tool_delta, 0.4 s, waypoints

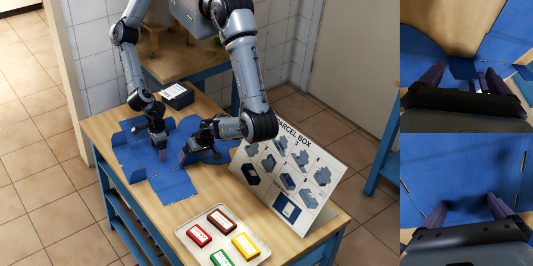R -176 1266 1355, 0 100 1, -43 -1 90, 93. L -35 1221 1274, -36 91 22, -82 -19 -53, 94. Base. Camera 1282, 0 65 76, 100 0 0

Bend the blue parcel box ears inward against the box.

R500500512499500500501 L499514508501502497500 B500500500
